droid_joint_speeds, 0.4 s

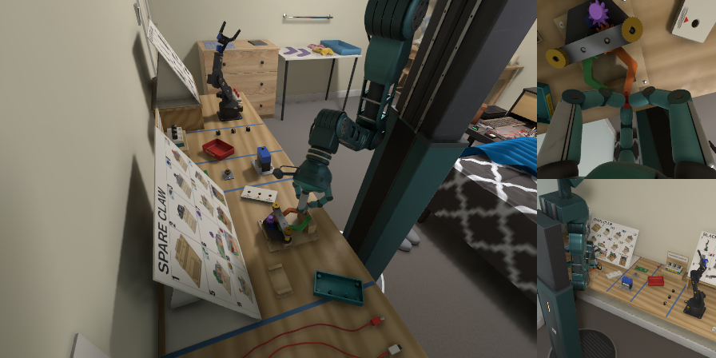R joints -39 -19 142 12 -84 164, 243 159 65, 0 0 -100, -54 -84 0, 8, tips 0 -11 135, 11 6 136, -11 6 136. Torso joints 685. Base. Camera 405 629 565, -8 -76 -64, -100 7 5

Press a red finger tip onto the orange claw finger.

[0.00, -0.01, -0.02, 0.00, 0.02, 0.00, 1.00, 0.000, 0.000, 0.000, 0.000, 0.000, 0.000, 0.000, 0.000, 0.000, 0.000, 0.000, 0.000, 0.000]
